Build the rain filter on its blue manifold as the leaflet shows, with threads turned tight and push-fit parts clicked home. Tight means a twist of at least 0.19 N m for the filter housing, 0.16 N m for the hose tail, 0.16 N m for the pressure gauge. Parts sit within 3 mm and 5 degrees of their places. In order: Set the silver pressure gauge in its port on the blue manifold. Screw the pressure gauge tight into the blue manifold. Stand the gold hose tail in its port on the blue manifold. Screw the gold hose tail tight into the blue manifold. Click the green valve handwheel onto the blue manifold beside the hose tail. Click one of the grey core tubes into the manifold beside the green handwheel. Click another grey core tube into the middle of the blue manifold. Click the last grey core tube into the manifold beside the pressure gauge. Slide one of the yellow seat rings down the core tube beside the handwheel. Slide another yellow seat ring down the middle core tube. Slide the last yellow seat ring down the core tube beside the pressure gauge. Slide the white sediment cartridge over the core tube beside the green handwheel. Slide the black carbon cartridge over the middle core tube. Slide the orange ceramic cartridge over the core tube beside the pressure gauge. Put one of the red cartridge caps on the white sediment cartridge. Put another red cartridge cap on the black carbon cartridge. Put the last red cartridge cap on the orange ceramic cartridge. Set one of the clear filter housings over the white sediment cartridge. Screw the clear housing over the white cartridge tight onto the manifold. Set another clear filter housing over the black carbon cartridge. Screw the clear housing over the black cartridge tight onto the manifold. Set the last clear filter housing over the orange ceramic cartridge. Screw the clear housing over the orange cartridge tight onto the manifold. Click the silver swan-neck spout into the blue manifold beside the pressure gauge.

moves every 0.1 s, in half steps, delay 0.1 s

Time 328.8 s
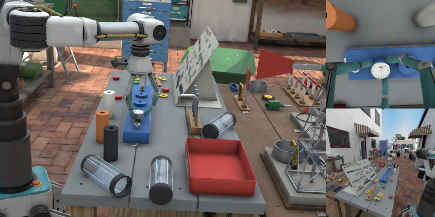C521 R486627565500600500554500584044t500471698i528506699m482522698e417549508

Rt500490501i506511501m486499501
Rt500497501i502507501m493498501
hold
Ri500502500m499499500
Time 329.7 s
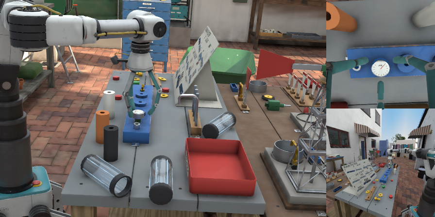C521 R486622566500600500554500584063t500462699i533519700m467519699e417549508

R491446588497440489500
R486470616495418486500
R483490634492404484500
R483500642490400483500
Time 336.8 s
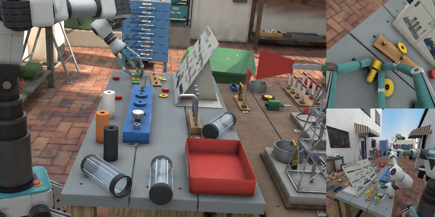C521 R480639728568573493512480403020t500470700i508506699m492506700e457551654

Ri499493499m503490498
hold
hold
R498478501
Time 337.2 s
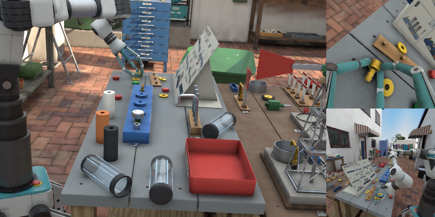C521 R480639728568573493512480403019t500468701i508503699m492503699e457551654

R499460498498496501500
R500444484485484502500
R503442464468468503500
R505452439448448504500
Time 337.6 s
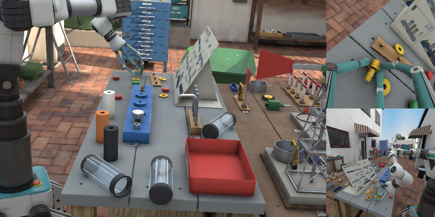C521 R480633727567574494516477404019t500468701i508503699m492503699e459545652

R507466423431430506500
R507474411421420509500
R507478405417416510500
R507480403415416510500
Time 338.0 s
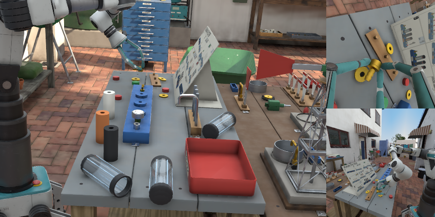C521 R482628715568573492549448430019t500468701i508503699m492503699e462536644

R507480403413416509500
R507480405413416509500
R507480405413416511500
R507480405412416513500
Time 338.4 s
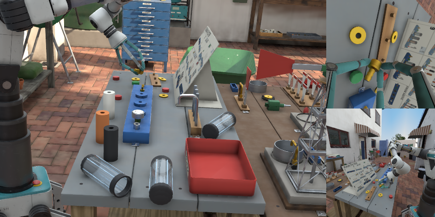C521 R483625699568572490572431489019t500468701i508503699m492503699e464526635

R507480405412416513500
R507480405414416514500
R505480404414416516500
R507478405414416516500
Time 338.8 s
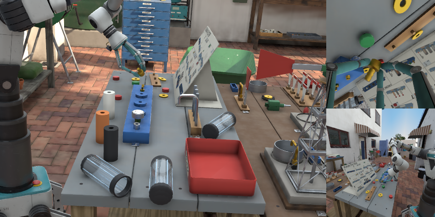C521 R485622684568572488566446552019t500468701i508503699m492503699e465517625

R507480407414418516500
R507492415420422515500
R504506427429432513500
R502524449450454510500
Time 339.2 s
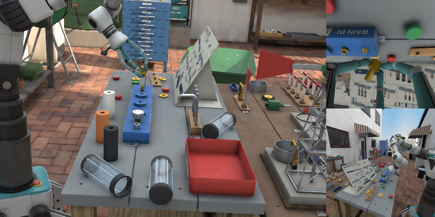C521 R486620669568572486536484592019t500468701i508503699m492503699e463509617

R501534471
R499530489
hold
hold
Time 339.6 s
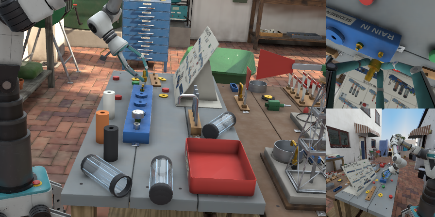C521 R487625664568572484522501598019t500468701i508503699m492503699e464511617

hold
hold
hold
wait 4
R495504505493500496500
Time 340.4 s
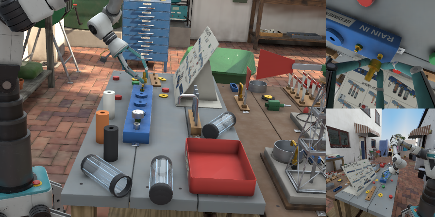C521 R487625664568572484522501598019t500468701i508503699m492503699e464511618

R494508507489500493500
R492512506489500493500
R495512505493500494500
R496512501
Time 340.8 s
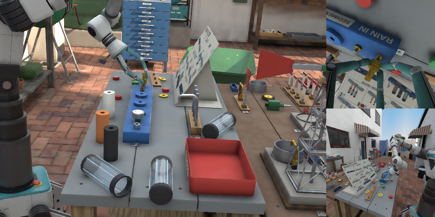C521 R486627664570569481522505597019t500468701i508503699m492503699e463513623

R498512501
R498510501
hold
hold
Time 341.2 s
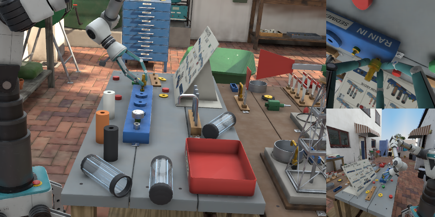C521 R486629664571568481522505597019t500467701i508502699m493503699e464515625

hold
Rt500492500i499503500m500503500
Ri499505501m500504501
Rt500492500i498506501m500505501
R498498500t500494499i500502500m499502500
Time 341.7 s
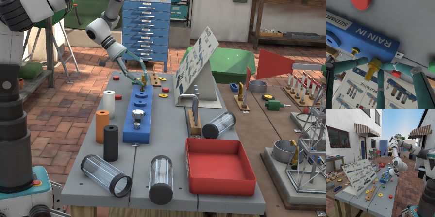C521 R486629665571568481522505597027t500460701i507507700m493506700e464515625

Rt500500499i500498500m500499500
Rt500503499m500498499
Ri501498500m500498500
hold
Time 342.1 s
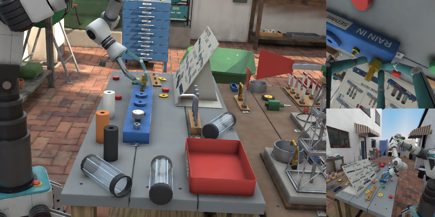C521 R486629664571568481522505597025t500461700i507505700m492505700e464515625

Rt500501500
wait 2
Rt500509500i518510500m483510500
Rt500504500i522512500m478513500
Rt500501500i520511500m480511500
Ri521510502
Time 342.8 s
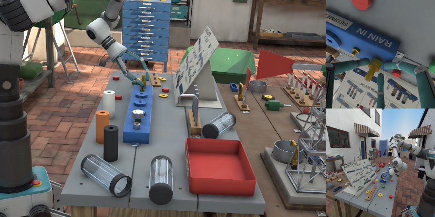C521 R486629664571568481522505597041t500466700i515510697m475514700e464514625

Ri522510502
R498502501i523509502
Ri524508503
Ri524507504
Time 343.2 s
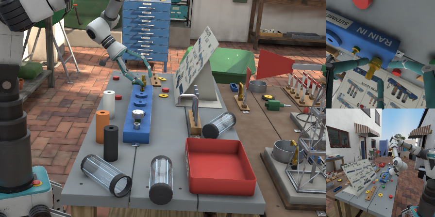C521 R486629665571568481522505597057t500464700i529519698m470517700e464515625

R498492501i500499501
R496478501i490496500
R496454501i489495499
R498428500i493497499
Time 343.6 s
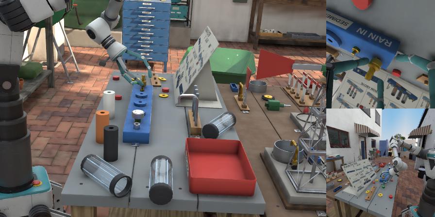C521 R486628665571568481522505597061t500464700i535520700m470517700e463513624

R498416500
R499422498501500502500e485448453
R499442496507502512500e493462436
R503460495514508528500
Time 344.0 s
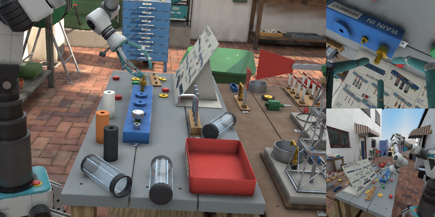C521 R486616664570569481522505597058t500464700i531518699m470517700e461505617

R508474494521512540500
R511482490523514547500
R511488490525516549500
R509488490525516549500
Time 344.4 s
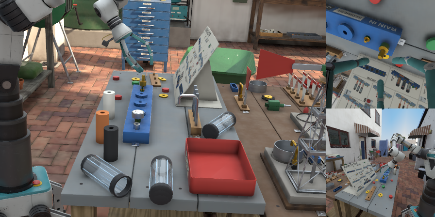C521 R486613663553583485527500596058t500464700i531518699m470517700e464506598

R509490490522518551500
R511492490522518551500
R511492490520518552500
R511496490518518552500
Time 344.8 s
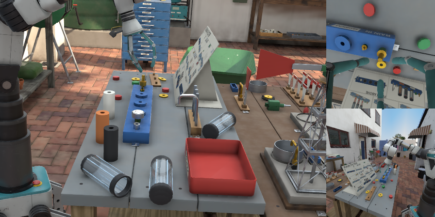C521 R486613662527596492537497593058t500464700i531518699m470517700e466514582

R510502492516518545500
R506514491512520534500
R503536495507526520500e510538484
R499562498504534509500e511534497
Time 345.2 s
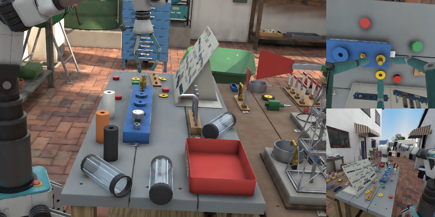C521 R487614661503600499547499588058t500464700i531518699m470517700e468521576

R498576500501534504500e513534507
R498576501e514538503
R498556501500514500500e513538499
R498532501
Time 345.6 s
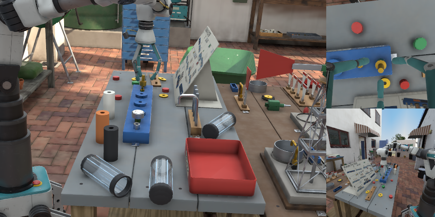C521 R487626660499600500561500580058t500464700i531518699m470517700e470527577

hold
hold
hold
hold
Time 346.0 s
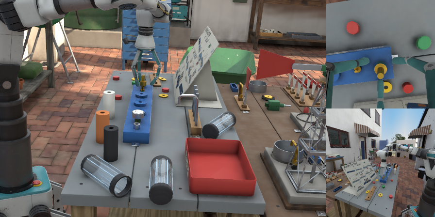C521 R487629661500600500562500578058t500464700i531518699m470517700e471528577

Rt500503500i498499500m503498500
Rt500509500i493496500m508496500
Rt500513500i490494500m511494500
Rt500513500i490494500m511494500
Rt500513500i490494500m511493500
Rt500511500i490494500m510494500
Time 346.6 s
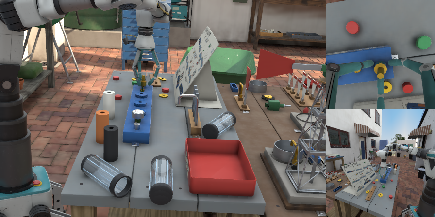C521 R487629661500600500562500578031t500479700i521512699m482511700e471528577

Rt500501499i491495500m505497499
Rt500506498i496498499m506497498
Rt500513495i487493494m515491493
Rt500521493i479488490m523487490
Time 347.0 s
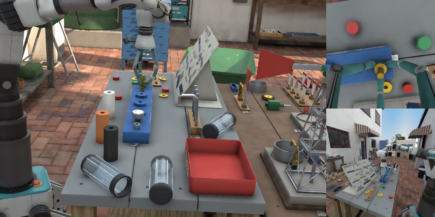C521 R487629660500600500562500578023t500481700i516509700m485508700e471528577

R498498501500508500500t500523492i476486489m525486488
R498496501500544500500m525486489
R498496501500586500500t500521493e498492501
R498496501500622498500m524485489
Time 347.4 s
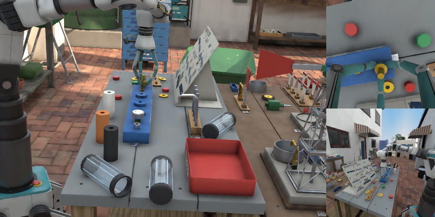C521 R486629660499600500575501566021t500483699i517508699m487509699e471528577

R497496503500638498500e495480503
R497496503500644498500t500519494i477489491m520485491
R497496503500646500500t500521493i475488490m522483490e501504496
R499496504500646500500m523483489
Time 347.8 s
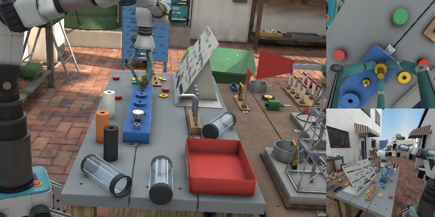C521 R486629660500600500600500497021t500483699i516508699m486508700e470525579

R500496502500646500500
R500496502500646498500
R500496502500646498500e500504498
R500496502500646498500
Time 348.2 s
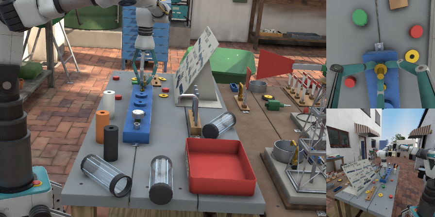C521 R486629660500600500568500426021t500483699i515509699m486508700e470525579

R501496502500646500500
R501496502500648500500e500504498
R501496502500648500500e501506496
R502496500500648498500
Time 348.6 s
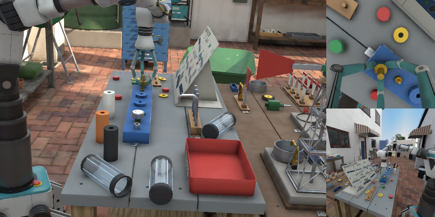C521 R486629661499600500495500400021t500483699i515509699m486508700e470526579

R502496500500646498500
R500496500499646498500e500500500
R500496500498646500500e502510499
R500496500498646500500
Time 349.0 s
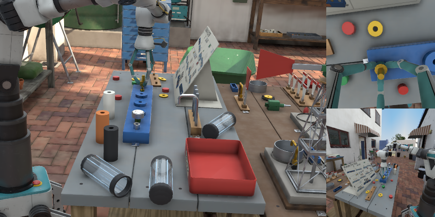C521 R486629661500600500425500434021t500483699i515509699m486508700e470525579

R500496500500646500500
R500496500500646500500e501506496
R500496498500646500500
R500496498500648500500
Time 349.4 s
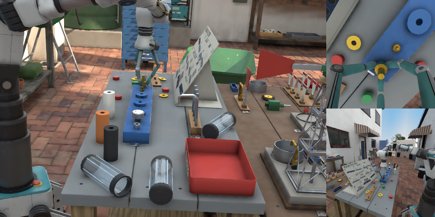C521 R486629661499600500400499506021t500483699i516509699m486509700e470526578

R498496500498648500500
R498496500498646500500t500519493i476485489e501506494
R498496500498646500500
R498496500500646500500t500516495i479488491m520484491
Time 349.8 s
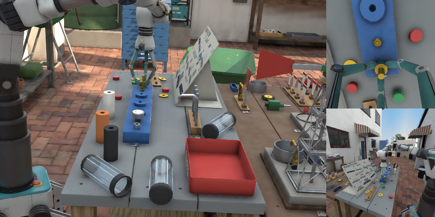C521 R486629661500600500435500576021t500483699i516509699m486509700e470525578

R498496500500640500500t500513496i483490493m517486492
R498496501500602500500t500514496i481489492m518485492
R498496501500560500500t500513496i482490493m516486493
hold
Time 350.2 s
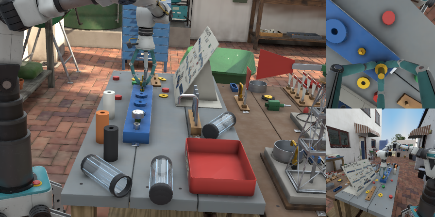C521 R487629661500600500491500600022t500483700i516509699m486508700e470524579

Rt500514496
hold
hold
R498496501500498500500t500507498i491495497m508493497
R498496501500496500500t500500499i500500501m501500500
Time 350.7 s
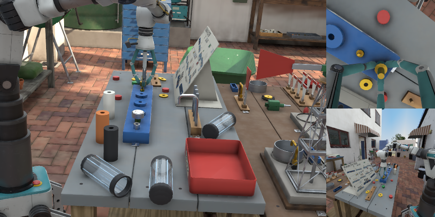C521 R487629661500600500495500600022t500483700i516509699m486508700e470524579

Rt500499500i501501500m499501500
R496498499500488500500t500499500i501501500m498501500
R496498499500454500500t500499500i501501499
R496498501500410500500t500498500i502501500m498501500
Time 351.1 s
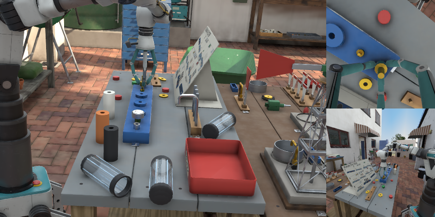C521 R487629661500600500491500600026t500480700i518510700m484510700e470525579

R498498501500378500500t500494500i505503500m494503500
R498498501500360498500i504503500
R498498501500356498500i502502500e504522491
R496498499500354498500
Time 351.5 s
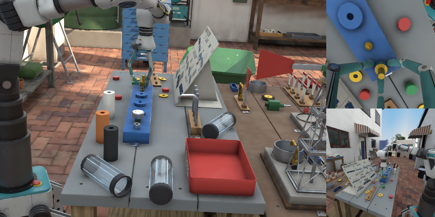C521 R487629661499600500434499575038t500475700i523513700m479513700e471528577

R498496501500354500500
R498498501500354500500e503518495
R498498501500354500500
R498498501500354498500
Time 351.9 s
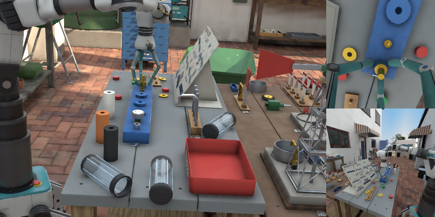C521 R486629661499600500400499505038t500474700i522513700m478513700e471531577

R498496501500354498500
R498496501500352498500e502516492
R498498500500352500500
R498498501500352500500
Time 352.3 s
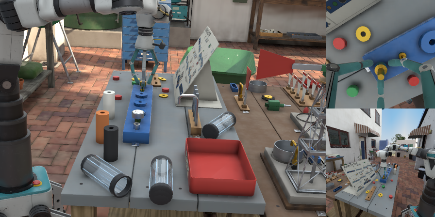C521 R486629661500600500426500432038t500474700i522513700m478513700e472533576

R498498501500354500500e501514494
R498498501500354500500
R498496501500354500500
R496498499500354500500
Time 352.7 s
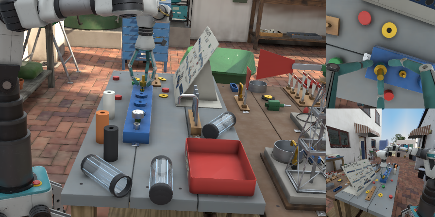C521 R487629661500600500497500400038t500474700i522513700m478513700e472535575

R498498500500354498500e501516494
R498498500500354498500
R498498501500354500500e501510496
R498496501500354500500
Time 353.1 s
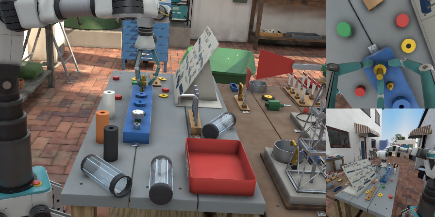C521 R487629660500600500569500428038t500474700i522513700m478513700e472537575

R498496501500354500500
R498498501500352500500e500512492
R498498501500352500500
R498498501500352500500
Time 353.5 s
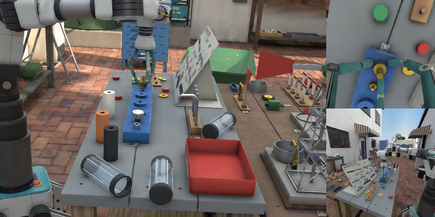C521 R487629660500600500600500499038t500474700i522513700m478513700e472539574

R498498501500354500500e501512496
R498498500500362500500
R498498501500398500500
R496496501500440500500
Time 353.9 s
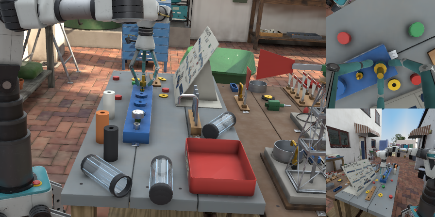C521 R487629660500600500572500570038t500474700i522513700m478513700e472540574

hold
hold
R498498501
hold
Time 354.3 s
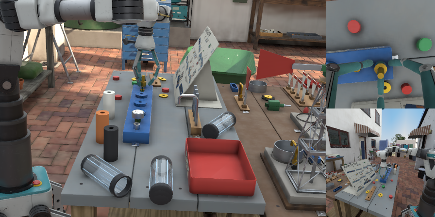C521 R486629660500600500558500581038t500474700i522513700m478513700e472541574

hold
R498498501500502500500t500507500i495497500m506496500
Rt500512500i490494500m511493500
R498498501500504500500t500513500i489494500m511493500
R498498501500512500500t500502499i497498499m503498498
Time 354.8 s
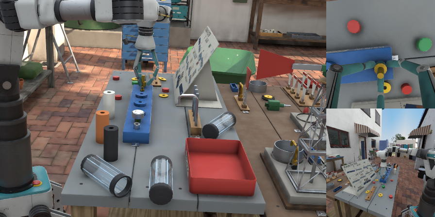C521 R486629660499600500559500581024t500482701i517510701m485509701e472541574

R498498501500548498500t500509496i490494495m510494495
R498500501498590500500t500516493i481489491m519489490e499492498
R498498501498624500500t500519493i477488490m522487490
R498496501500640500500
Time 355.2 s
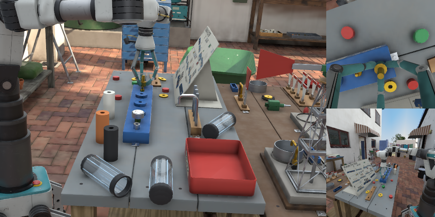C521 R486629660500600500584500554021t500483699i516509699m486509699e472540574

R498496501500644498500m521486490
R498496501500646498500e498490500
R500496502500646500500
R500496502500648500500
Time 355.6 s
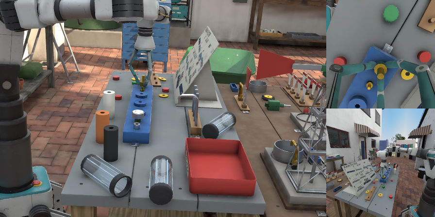C521 R486629660500600500598500478021t500483699i515509699m486508699e472538574

R500496502500648500500e498488500
R500496502500648500500
R500496502500648500500
R500496502500648500500
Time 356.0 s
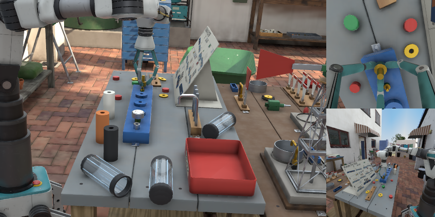C521 R486629660499600500552500415021t500483699i515509699m485508699e472537575

R500496502499648498500e499488504
R500496502499648498500
R500496502498646500500
R500496500500646500500i480486491e498486501
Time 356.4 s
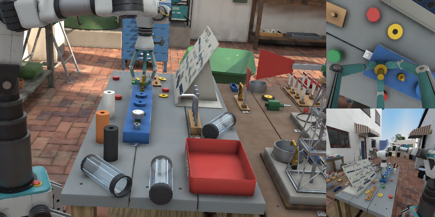C521 R486629661500600500475500403021t500483699i515510699m485508699e472535576

R500496500500648500500
R500494500500648498500
R500496500500648498500
R500496500500648500500e498486501
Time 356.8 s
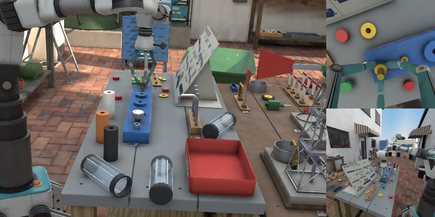C521 R486629661500600500413500450021t500483699i515509699m486509699e471533576

R500496500500648500500
R500496500500648500500
R500494500498646500500
R500496500498646500500e499486506
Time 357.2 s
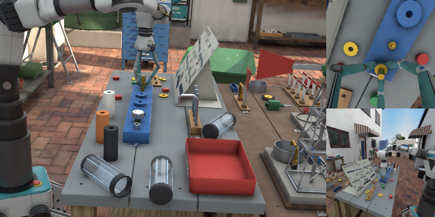C521 R486629661500600500404500527021t500483699i515509699m486509699e471530577

R500496500500648500500
R498494500500648500500e495478505
R498496500500648500500t500516494i477487490
R498496500500640500500
